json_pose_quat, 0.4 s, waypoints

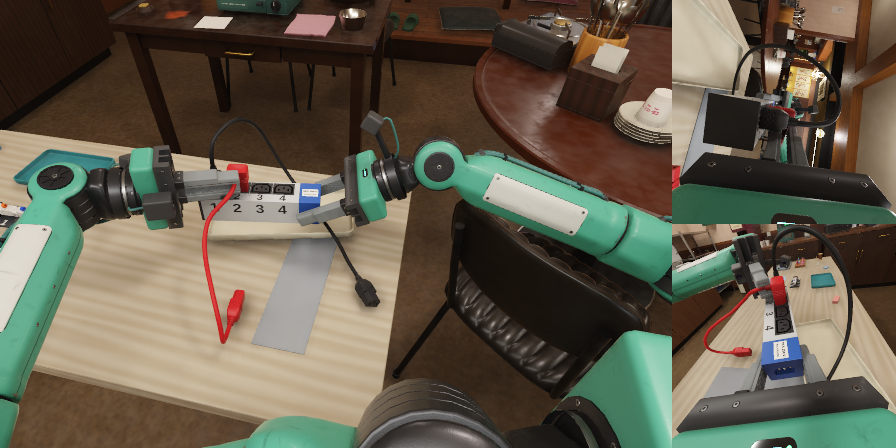R 444 448 109, -20 90 -40, 97 22 1, 45. L 404 545 170, 46 -88 -9, 2 -9 100, 9. Camera -14 297 552, 69 16 -71, 22 -98 0
{"right": {"position": [0.444, 0.448, 0.109], "rotation": [0.427, -0.520, -0.655, -0.345], "gripper": 0.045}, "left": {"position": [0.404, 0.545, 0.170], "rotation": [0.655, 0.718, 0.168, 0.166], "gripper": 0.009}}

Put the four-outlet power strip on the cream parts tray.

{"right": {"position": [0.444, 0.448, 0.110], "rotation": [0.431, -0.517, -0.655, -0.344], "gripper": 0.035}, "left": {"position": [0.405, 0.546, 0.167], "rotation": [0.665, 0.709, 0.167, 0.167], "gripper": 0.000}}
